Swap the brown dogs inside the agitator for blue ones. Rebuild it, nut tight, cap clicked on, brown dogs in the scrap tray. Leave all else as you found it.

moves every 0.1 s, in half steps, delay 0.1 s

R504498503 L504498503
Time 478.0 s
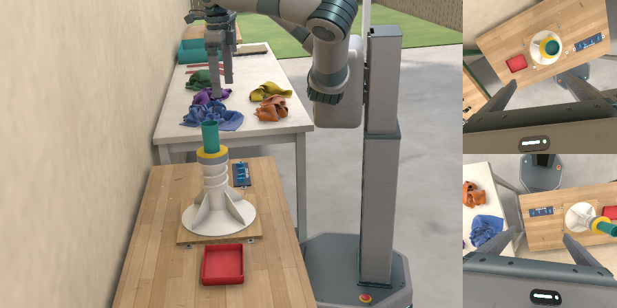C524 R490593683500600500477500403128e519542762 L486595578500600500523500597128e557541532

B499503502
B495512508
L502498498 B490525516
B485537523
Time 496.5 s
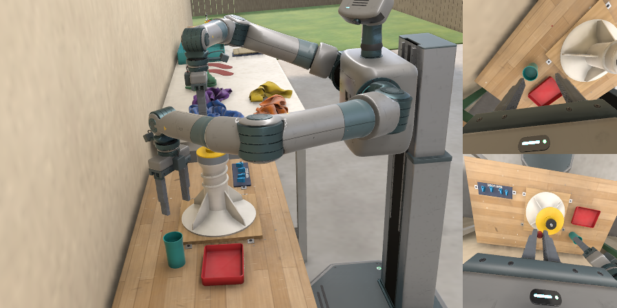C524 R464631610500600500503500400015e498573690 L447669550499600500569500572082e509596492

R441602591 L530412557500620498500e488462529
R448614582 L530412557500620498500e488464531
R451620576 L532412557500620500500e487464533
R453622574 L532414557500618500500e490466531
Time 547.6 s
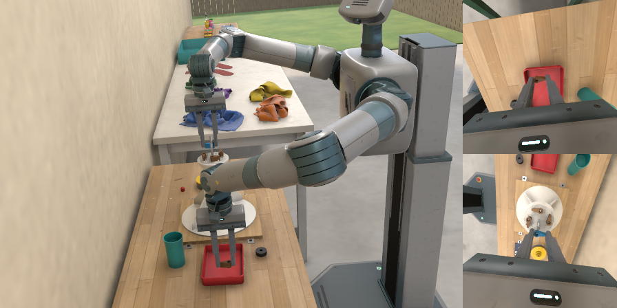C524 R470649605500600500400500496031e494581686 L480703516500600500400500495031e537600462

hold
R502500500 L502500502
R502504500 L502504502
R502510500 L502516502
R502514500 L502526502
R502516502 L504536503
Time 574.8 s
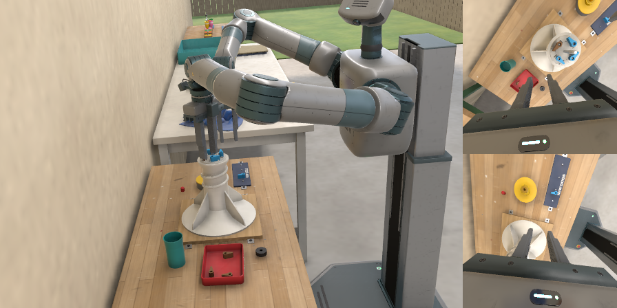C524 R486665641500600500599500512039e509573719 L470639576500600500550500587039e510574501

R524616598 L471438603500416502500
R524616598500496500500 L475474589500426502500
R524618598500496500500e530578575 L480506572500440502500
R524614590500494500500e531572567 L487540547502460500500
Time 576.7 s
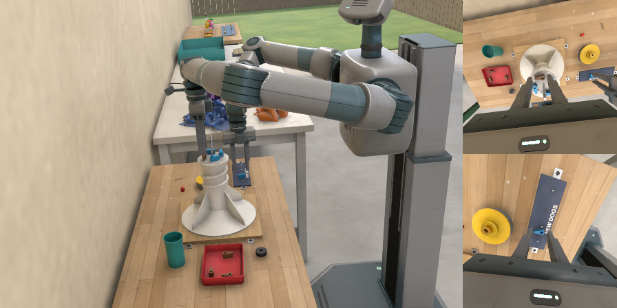C524 R493707671500600500599500517039e519602743 L465649595500600500497500600039e502575518

hold
R501500496500490502500 L502500498
R499504494500482502500 L502504498500502500500
R499514492500482500500 L503514496
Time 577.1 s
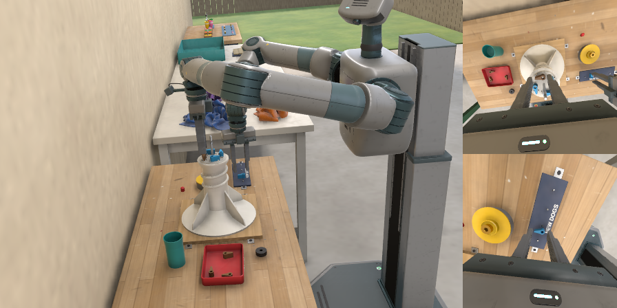C524 R493707670500600500598500521039e519602742 L465649595500600500497500600039e502575518

R499522496 L503522496
R500528498 L502528498
R502526500e496526497 L502526498
R504520499e500528502 L504518503
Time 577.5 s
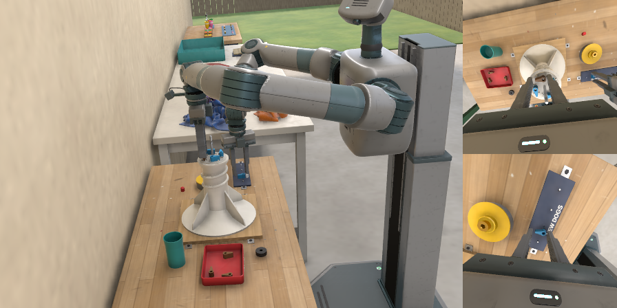C524 R493712670501600500597500525039e517605741 L465654595500600500498500600039e502578518

R506510499e503530505 L504510503
hold
L502500500
hold
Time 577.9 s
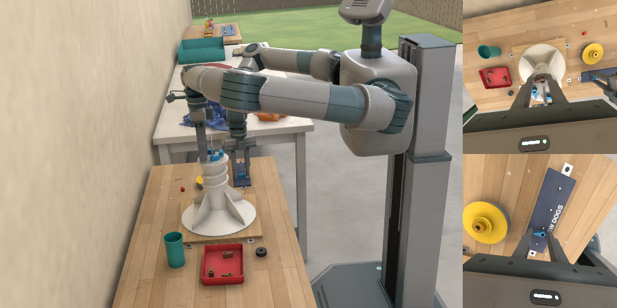C524 R493713670500600500597500525039e518609742 L465655595500600500498500600039e501579519

hold
R502498498500500500490 L502498498500500500490
hold
hold
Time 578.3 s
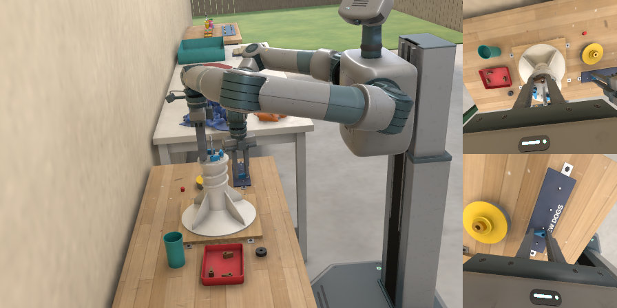C524 R494713670500600500597500525031e518609742 L465655595500600500498500600031e501579519

hold
R500488500 L502488498e501492506
R500468500 L502468498
R500440498 L502440498
R501414494500498502500 L502410500
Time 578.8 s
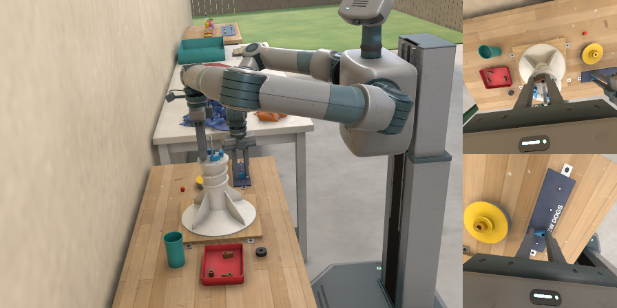C524 R493711670500600500597500525031e519607743 L465653595501600500498500600031e502576519

R497396481502490502500e501442496 L502392498
R487384460502480500500e484432473 L502380498
R479378434500468500500e469426451 L504392488
R472376415500458498500e457424431 L504416474
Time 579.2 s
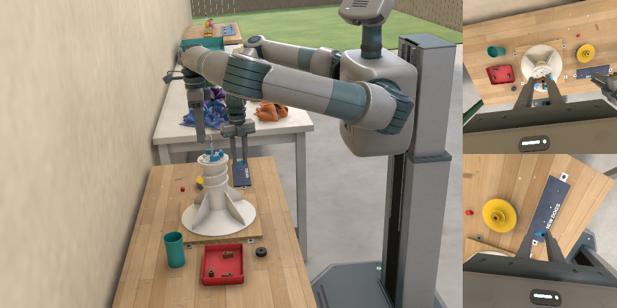C524 R492693666499600500595501532031e518596741 L465635595500600500498500600031e505567520

R467376402500450500500 L507460449
R466378396500448500500 L509502422e521504438
R466378396500446500500 L512544403
R466378396500448500500 L513576393
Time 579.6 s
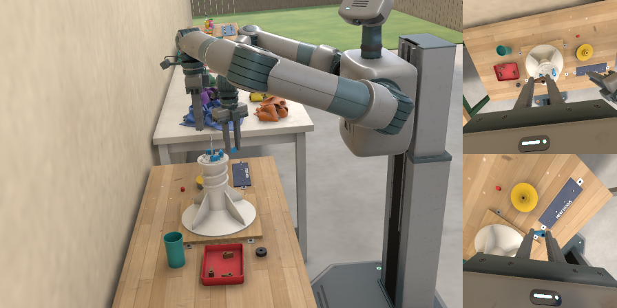C524 R486672650500600500582500558031e510583727 L465629586500600500498500600031e509566511

R468378397500448500500 L513604393
R466380396500448500500 L512620401e520568414
R466382396500446500500 L511630409
R464384394500444500500 L512634417
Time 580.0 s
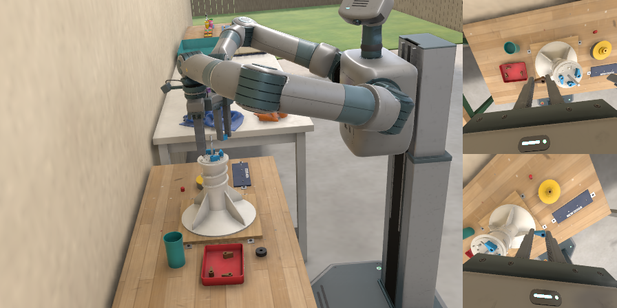C524 R479652633500600500560500580031e505574711 L467647569500600500498500600031e513577495

R463390390500442502500 L511636421
R460400383500438502500 L511636423
R460422379500438500500 L511636423e519576450
R460448383498438500500 L511638425e523570453
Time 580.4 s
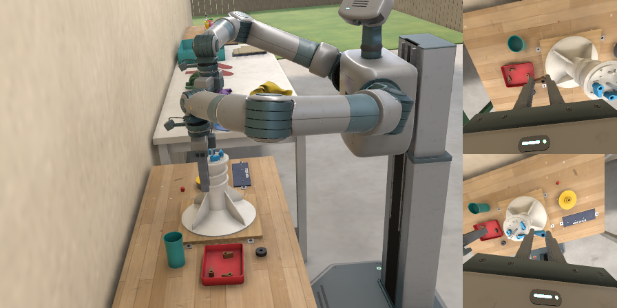C524 R472633613500600500528500596031e500568690 L468670555501600500498500600031e516591484

R466484398498446500500 L510634427
R474518424498458502500 L510626433
R484552453500474502500 L508608443
R493582479 L508586457
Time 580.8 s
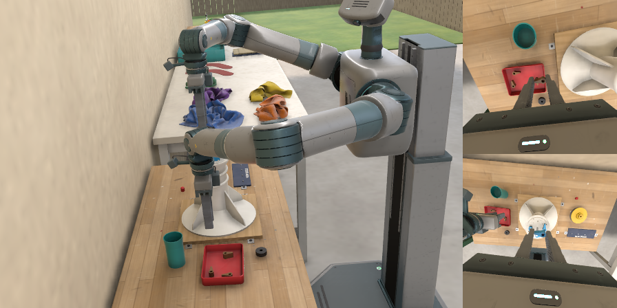C524 R466631596501600500498500600031e497571675 L469693542501600500498500600031e520602478

R499594496 L506556471
R502586502498498502500 L502530486
R504562503 L501510494
R504534503
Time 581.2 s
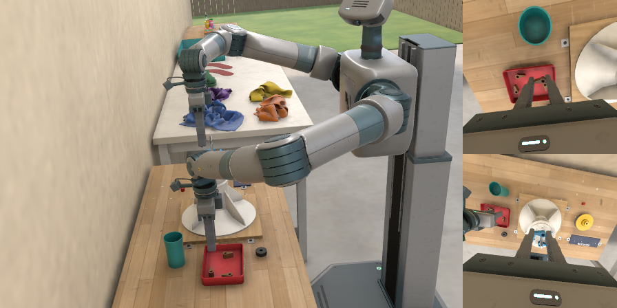C524 R465646595500600500495500600031e494579675 L469703537501600500498500600031e521607476

hold
R502502502
hold
hold
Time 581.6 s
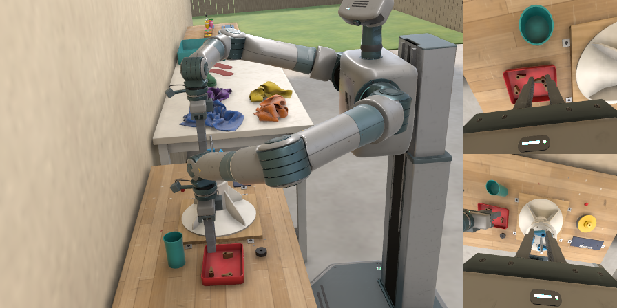C524 R465649595500600500495500600031e494580675 L469703537500600500498500600031e521607476

hold
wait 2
Re501496496 L501498504
R503498505 L501496506
hold
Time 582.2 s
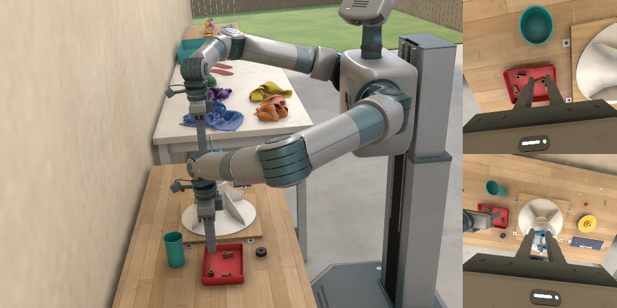C524 R465649595500600500495500600031e494579676 L469703537500600500498500600031e521607476

hold
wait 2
R504500503 L502500502
R503504505 L502504502500500502500
R503510505 L504516501
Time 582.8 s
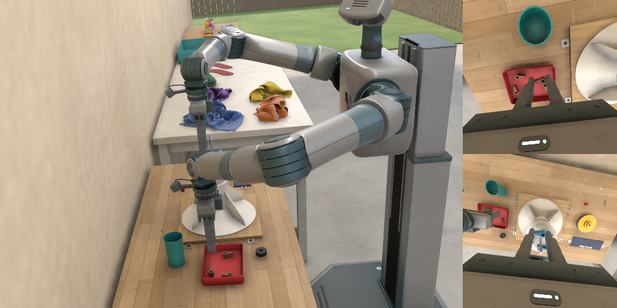C524 R465650595500600500495500600031e494579676 L469703537500600500498500600031e521607476

R503514505 L504528501
R504518503 L502536500e493516507
R502518502 L502538502
R502518502 L502538502
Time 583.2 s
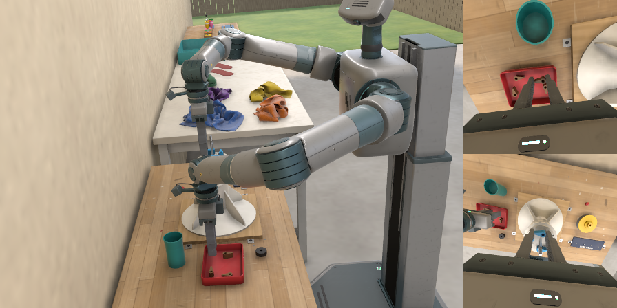C524 R466652595500600500495500600031e493581676 L469708537500600500498500600031e520609477

R502518502 L502536502
R501516504 L502526502
hold
hold
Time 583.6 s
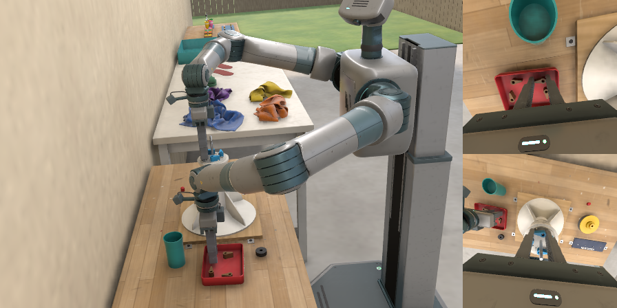C524 R466655595500600500495500600031e493582676 L469714537500600500498500600031e519612477

hold
R501498504502500500508 L502498500500500500515
hold
hold
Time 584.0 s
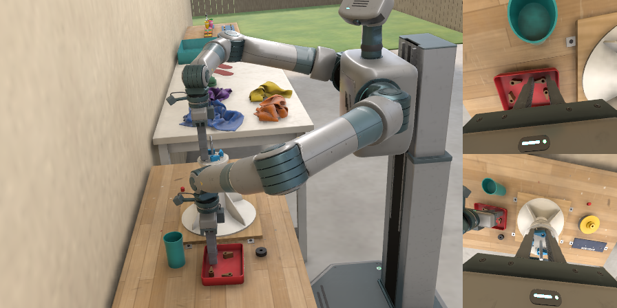C524 R466655595500600500495500600039e493582676 L469714537500600500498500600046e519612477

hold
R504488501 L502488502
R504470501 L502468502
R504444503 L506448503500496500500
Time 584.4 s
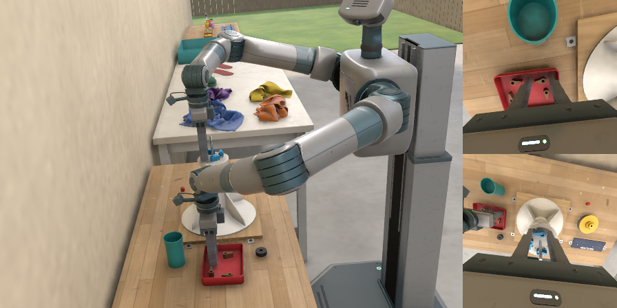C524 R466655595500600500495500600039e493581676 L469714537500600500498500600046e520611477

R504418503 L512432504500492500500
R503404505 L529436506500476500500e512464490
R501398504 L551450509500456500500
R501410520 L577470513498434500500
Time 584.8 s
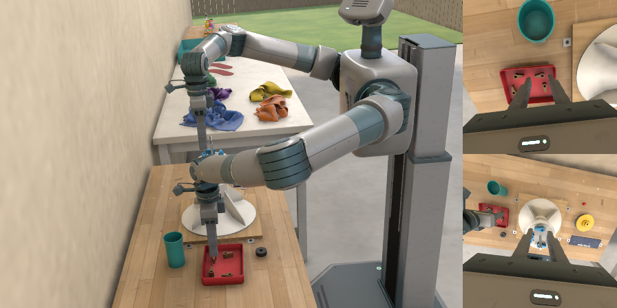C524 R466643595500600500495500600039e495576676 L471705538499600500493500600046e521607475

R498434544 L601486516500414500500
R495468576 L614494520500402498500
R493506606 L618496521500396498500e530506472
R491540620 L610502520500402498500
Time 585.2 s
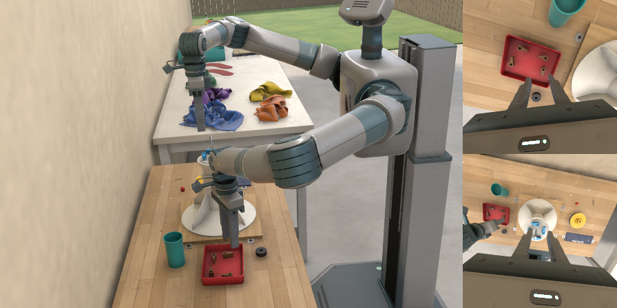C524 R465631601500600500495500600039e497570680 L486701539499600500450500587046e527605470

R491572620 L596514518500414500500
R493596610 L573528512500436500500
R494610602 L547540509500458498500
R495618596 L526538504500478498500
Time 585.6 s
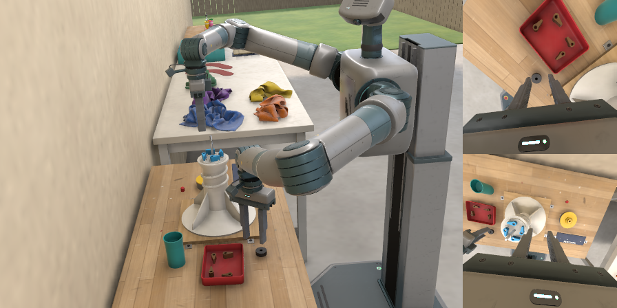C524 R464644623500600500495500600039e499579703 L504704542499600500412500547046e531610467

R495620594e511566576 L512526504
R495620592
R495620592
R495620592
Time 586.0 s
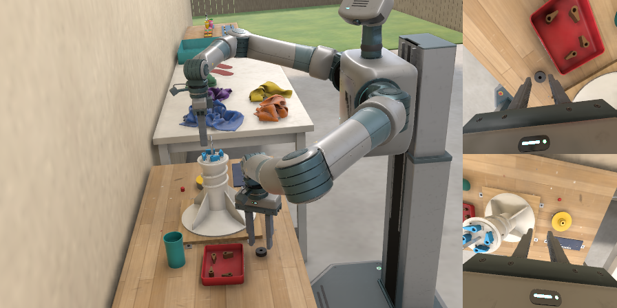C524 R462665639500600500495500600039e502591716 L506709542500600500409500542046e530612467

R495620592
R494616588
R494610582
R496592570
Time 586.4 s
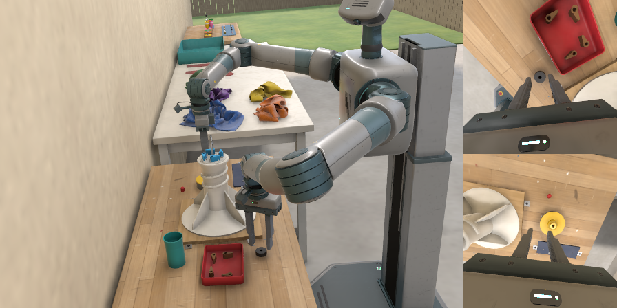C524 R461685654500600500495500600039e506603726 L506709543500600500409500542046e530612467

R498572556e518536531
R499548538
R499526520
hold
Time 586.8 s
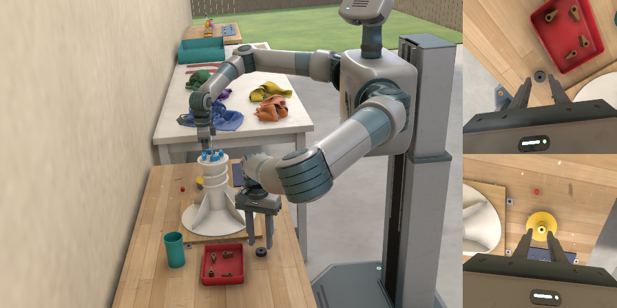C524 R461698663500600500495500600039e509608730 L506709543500600500409500542046e530612467

hold
hold
R502498500
hold
L500500500
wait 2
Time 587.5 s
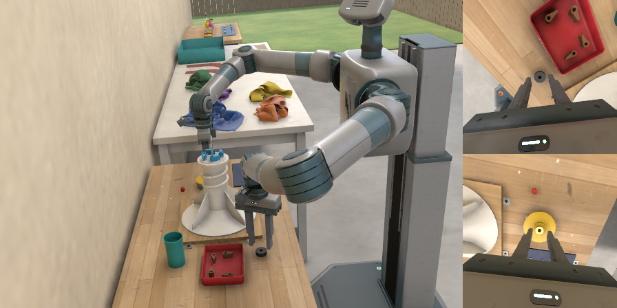C524 R461698664500600500495500600039e509608731 L506709542500600500409500542046e530612467

hold
R500500498500500500540 L502500500
R500506498500500500540 L502504500500498500500
R500520498500500500540 L502516500
R500534500500500500540 L502526502
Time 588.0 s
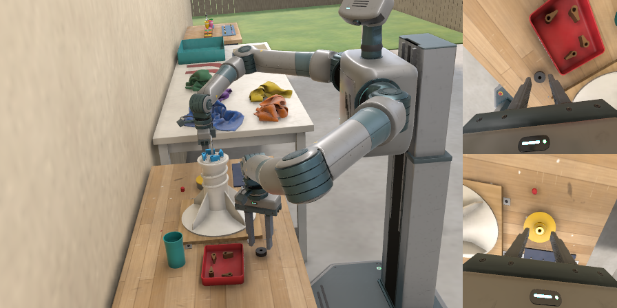C524 R461699664500600500495500600081e508609730 L506709542500600500409500541046e530613467

R502542500500500500540 L502534502e491518509
R502546500498500500518 L502532500e493514505
R502546500 L502524500e493508505
R502548500
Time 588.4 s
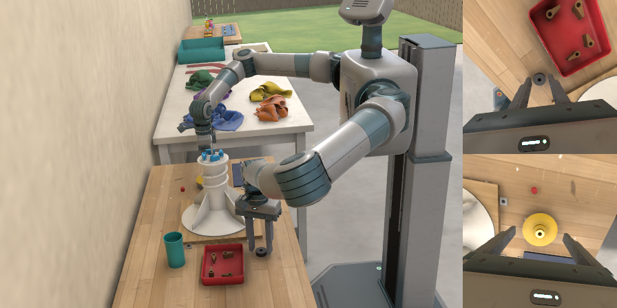C524 R460706664501600500495500600128e508613729 L506715543500600500409500541046e529615468

R502546500 L502504500
R502542500
R502530500
R502516500
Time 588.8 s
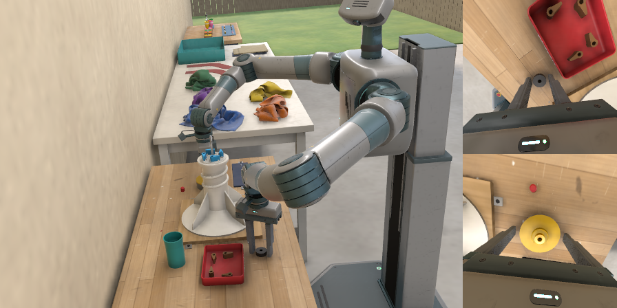C524 R460714664501600499495501600128e507617728 L506716543500600500409500541046e529616468

hold
hold
hold
R502498500500500500460
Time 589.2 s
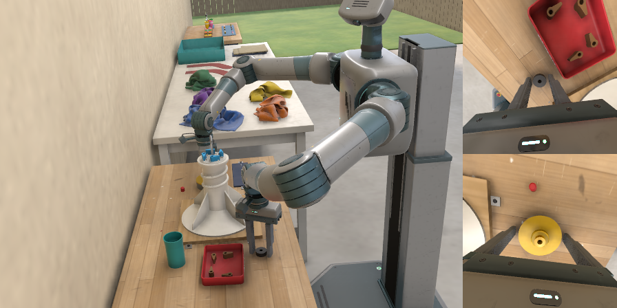C524 R460716664500600500495500600128e507618728 L506716543500600500409500541046e529616468

R502498500500502500460
R502498500500500500460
R502498500500500500490
R502496500500500500490
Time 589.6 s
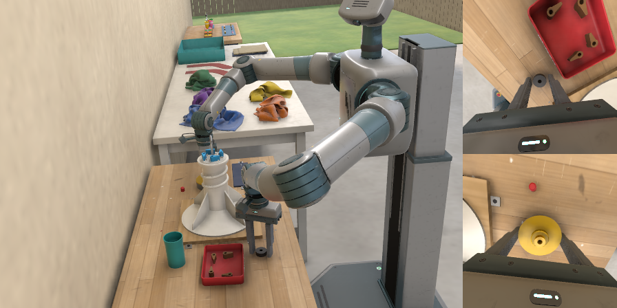C524 R461716664500600500495500600103e507618728 L506716543500600500409500541046e529616468

R502480500502500502490
R502456500
R501426496e500458502 Le498500502
R503402490500500500500e498446502
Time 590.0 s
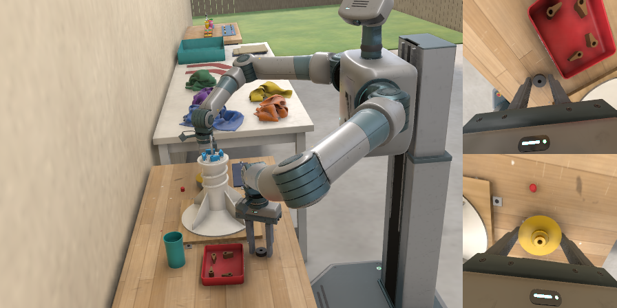C524 R461710664499600500495500600103e508615729 L506716543500600500409500541046e529616468

R505384478e497438495
R509376465e492436485
R511374453
R512374447
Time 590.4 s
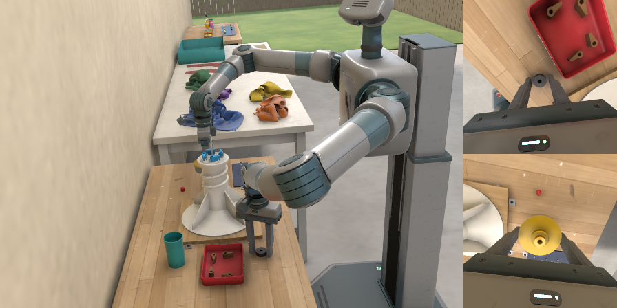C524 R461693660499600500495500600103e508606729 L506716543500600500409500541046e529616468

R514374445
R514374445
R514376443
R512378441e487430452
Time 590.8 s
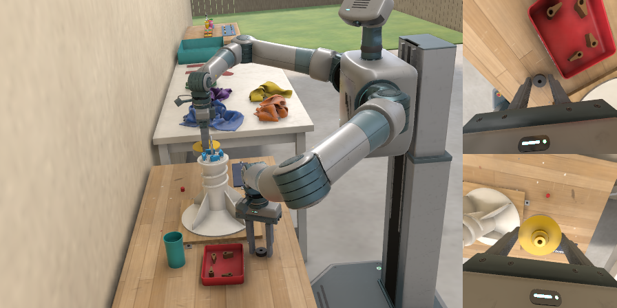C524 R463669649500600500495500600103e505593723 L506716543500600500409500541046e529616468

R513378439
R515380437
R515382434
R516386430
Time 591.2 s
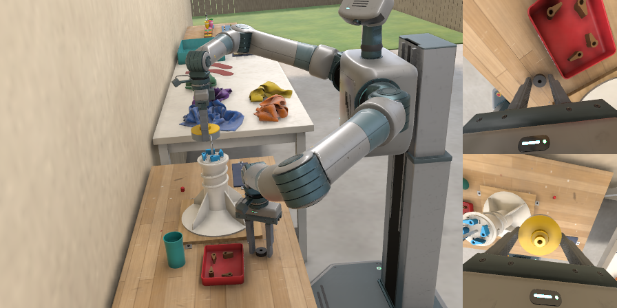C524 R465651639500600500495500600103e504583716 L506716543500600500409500541046e529616468

R518396418
R521410406
R526432390
R527450383
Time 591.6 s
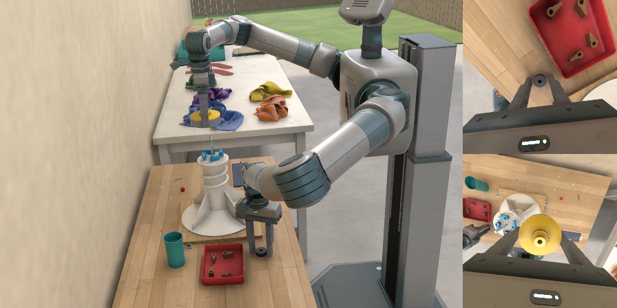C524 R468633622500600501495499600103e501571700 L506716542500600500409500541046e529616468

R526470376
R525486382e487484393
R521514406e488500415
R515538434e488514442
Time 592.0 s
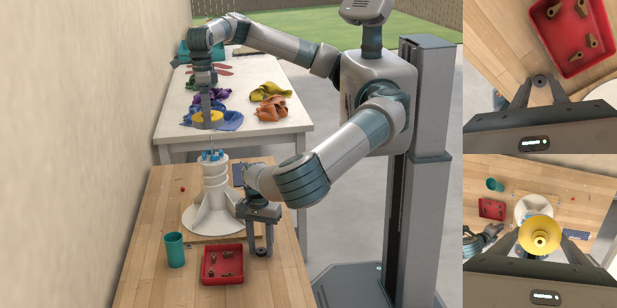C524 R471630602500600501495499600103e499568682 L506716542500600500409500541046e529616468

R509554467
R506556489
R504540499498500500500
hold
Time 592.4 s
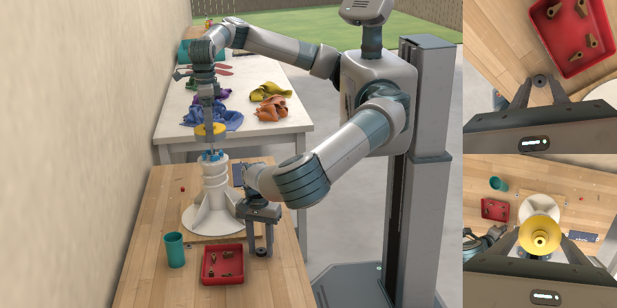C524 R472639598500600500495500600103e497572679 L506716542500600500409500541046e529616468

hold
R502498502
hold
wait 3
R503498505
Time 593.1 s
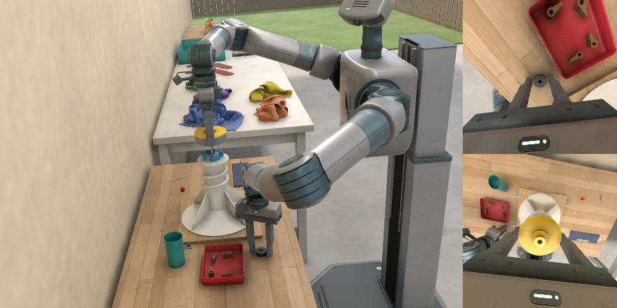C524 R472640597500600500495500600103e496573679 L506716542500600500409500541046e529616468

hold
hold
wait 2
R502500502
R500502502
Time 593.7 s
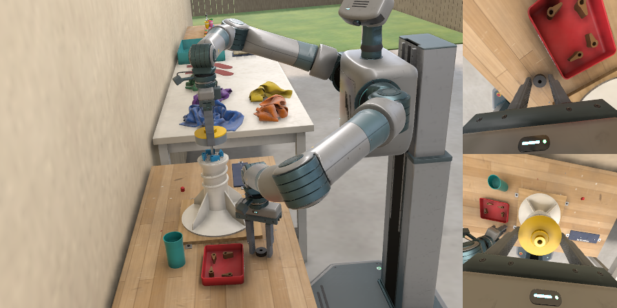C524 R472641598500600500495500600103e496573679 L506716542500600500409500541046e529616468

R500508502
R502512502
R504516503
R504516503
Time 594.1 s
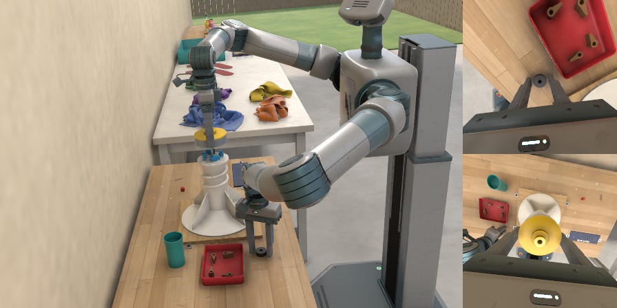C524 R472643598500600500495500600103e496574679 L506716542500600500409500541046e529616468

hold
R501508504
hold
hold
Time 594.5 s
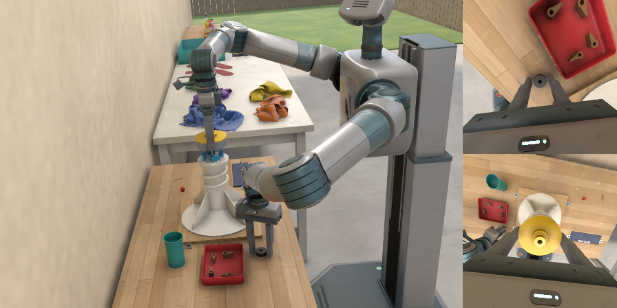C524 R472644597500600500495500600103e496575680 L506716542500600500409500541046e529616468

hold
R501508504
R501518504
R501530504
R501536504
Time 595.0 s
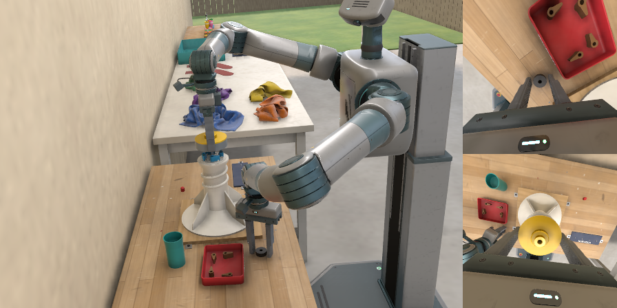C524 R472646597500600500495500600103e495576680 L506716542500600500409500541046e529616468

R501542504
R501546504
R501542506
R501530506
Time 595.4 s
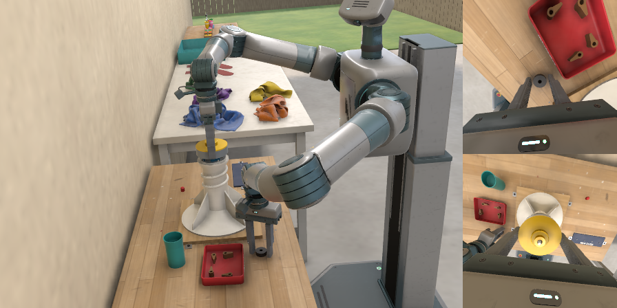C524 R472654597500600500495500600103e494580680 L506716542500600500409500541046e529616468

R501516506
hold
hold
hold
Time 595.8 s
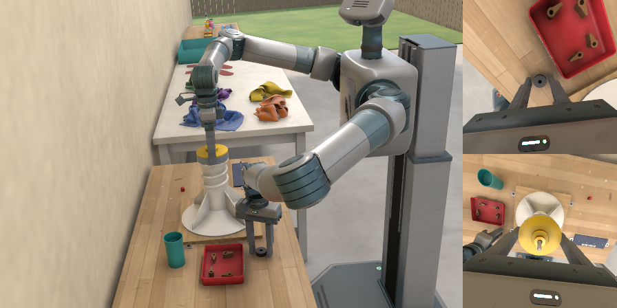C524 R472657597500600500495500600103e493582680 L506716542500600500409500541046e529616468

R501500504500500500525 L502498502500500500460
L502498502500500500460
R501500504 L502498502500500500468
hold
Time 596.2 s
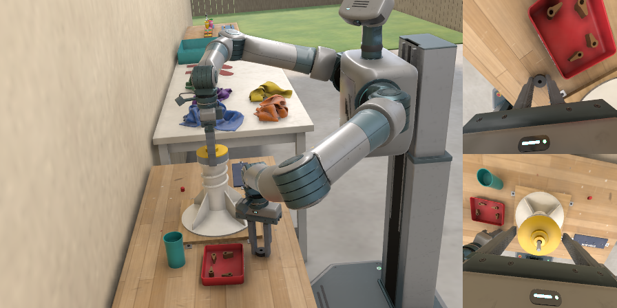C524 R472657598500600500495500600128e493582680 L506716543500600500409500541032e529616468

R504488503 L502488500
R504468503 L502470500
R502438502 L499442504
R502408502 L499416508500498500500
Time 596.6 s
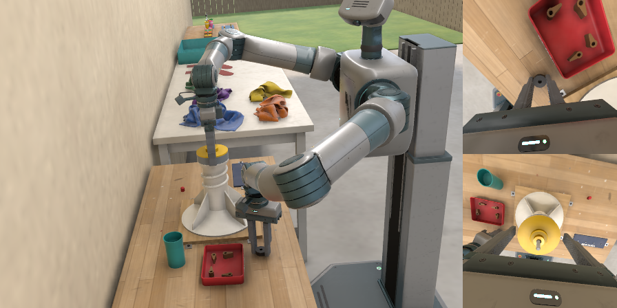C524 R472654598500600500495500600128e494580680 L506714542500600500409500541032e530614467

R501390504 L491394519500492500500e495442505
R499386506 L481376534500482500500e481432520
R489404521 L471366548498474500500e465424535
R471432546 L463362559498468500500e460420543
